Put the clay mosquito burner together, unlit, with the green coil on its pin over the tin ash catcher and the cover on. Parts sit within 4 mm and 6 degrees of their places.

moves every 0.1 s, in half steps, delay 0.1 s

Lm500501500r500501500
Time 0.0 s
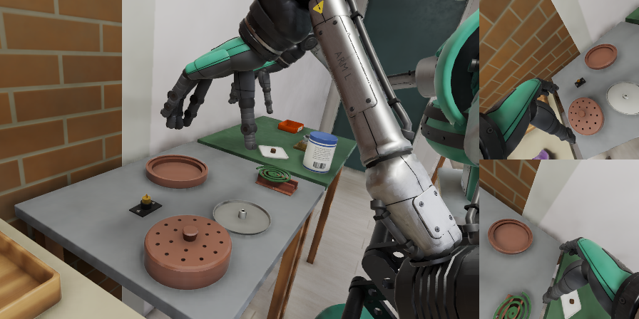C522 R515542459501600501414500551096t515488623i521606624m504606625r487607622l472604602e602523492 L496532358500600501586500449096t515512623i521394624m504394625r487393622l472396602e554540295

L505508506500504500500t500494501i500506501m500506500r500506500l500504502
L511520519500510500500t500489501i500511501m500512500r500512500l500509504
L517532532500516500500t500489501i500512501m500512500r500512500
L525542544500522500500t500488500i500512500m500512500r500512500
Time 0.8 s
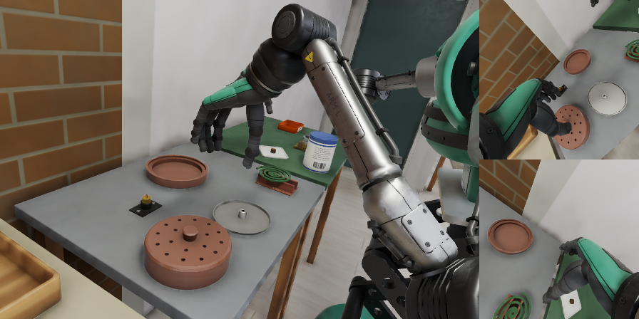C522 R515542459501600501414500551096t515488623i521606624m504606625r487607622l472604602e602523492 L505547375500600500568500427055t515488624i521418626m504419625r488418622l473413609e558544296

L537558566502532499500t501486498i500506499m500503499r500504500l500507500
L536560563500532500500t500499500i500503500m500503500r500502500l500503500
L533566557500532500500t500499500i500502500m500502500l500503500
L527572549503530501500t500490499i500508500m500505500
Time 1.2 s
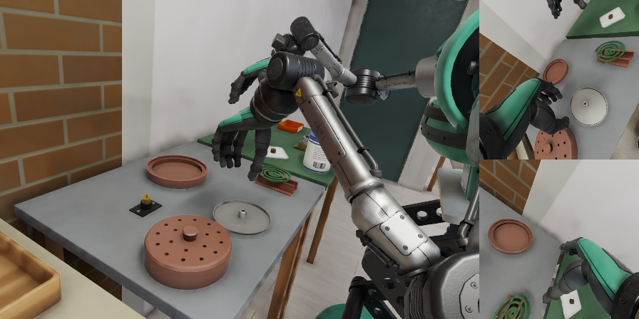C522 R515542459501600501414500551096t515488623i521606624m504606625r487607622l472604602e602523492 L512561389500600499548499412045t515482624i521423625m504422625r488422622l473420609e558546298

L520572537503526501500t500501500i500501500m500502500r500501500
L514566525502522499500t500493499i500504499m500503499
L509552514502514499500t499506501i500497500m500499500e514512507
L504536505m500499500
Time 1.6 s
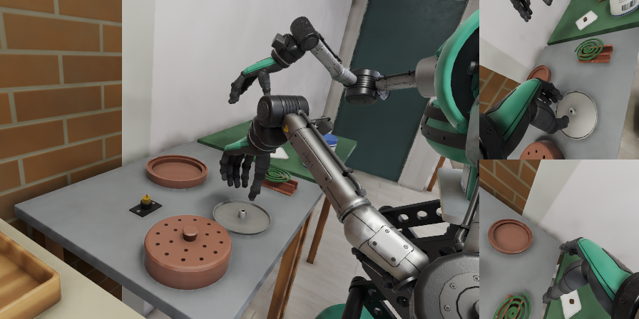C522 R515542459501600501414500551096t515488623i521606624m504606625r487607622l472604602e602523492 L515575395500600500533500406037t515478624i521427625m504425625r488423622l473421609e560549300

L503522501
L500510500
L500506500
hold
